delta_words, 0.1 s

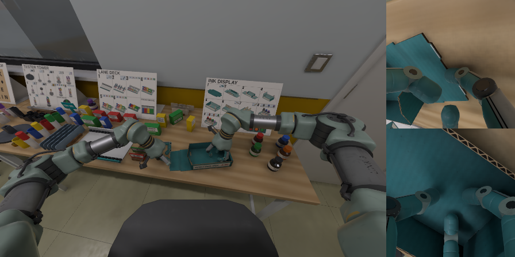R 117 554 380, -16 99 -1, 98 16 13, 31, tips 0 -23 146, 20 12 146, -20 12 146. L -123 560 359, 42 90 5, -90 43 -10, 10, tips 0 1 147, 16 -10 108, -16 -10 109. Base. Head 0 44. Camera 1413, 0 69 72, 100 0 0

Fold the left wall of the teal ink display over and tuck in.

R down 15 near 1 tipleft 1 open 20t500500500i514505504m486503505 L right 6 up 1 away 1 tipright 3 open 1t500500501i500500500m500500500
